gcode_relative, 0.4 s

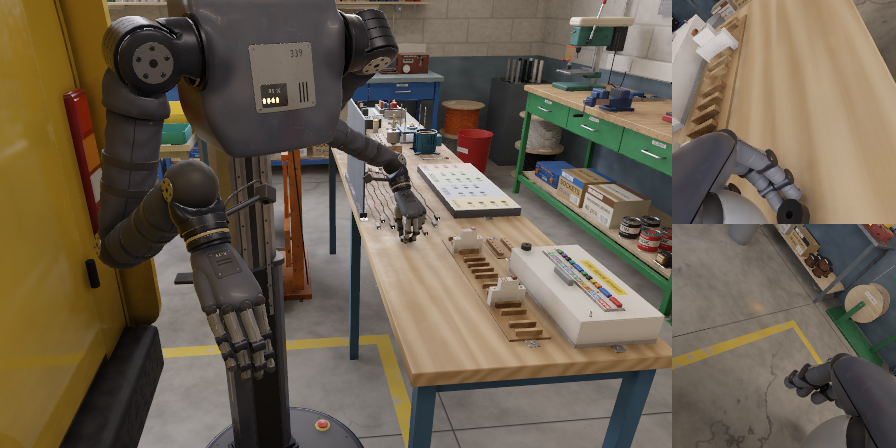R 404 -232 242, 0 0 -100, 100 0 0, 96, tips 15 -12 123, 21 106 124, 4 106 125, -13 107 122, -28 104 102. L -61 485 19, 0 0 -100, -99 16 0, 20, tips 15 -28 125, 24 -63 126, 6 -63 126, -10 -40 66, -21 -39 59. Base. Camera 926 -438 664, -75 51 -41, 56 83 0

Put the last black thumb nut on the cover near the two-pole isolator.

T2 G91 G1 X0.5 Y0.3 Z-0.5 A0.0 B0.0 C0.0 S3.1
T2 M100 (thumb) 1.3 -11.9 -3.6
T2 M100 (index) -1.0 6.1 -1.7
T2 M100 (middle) 0.2 5.5 -2.7
T2 M100 (ring) 0.1 0.0 -4.4
T2 M100 (little) 0.7 -1.4 -4.3
